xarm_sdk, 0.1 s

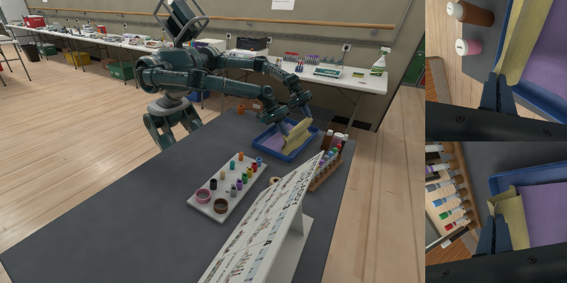R 687 43 841, 64 2 -77, -77 0 -64, 2. L 690 298 842, 65 1 -76, -76 0 -65, 3. Base. Camera 995 -794 1333, -56 62 -55, 74 67 1
right.set_servo_cartesian([687.2, 43.2, 840.8, -140.0, 0.7, -89.3])
right.set_gripper_position(18)
left.set_servo_cartesian([690.3, 297.9, 842.1, -139.8, 0.5, -89.8])
left.set_gripper_position(21)
base.move(0.0, 0.0, 0.0)

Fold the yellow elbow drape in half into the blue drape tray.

right.set_servo_cartesian([680.8, 42.6, 828.8, -140.0, 0.7, -89.3])
left.set_servo_cartesian([683.9, 297.3, 830.1, -139.8, 0.5, -89.8])
left.set_gripper_position(37)
base.move(0.0, -0.2, 0.0)
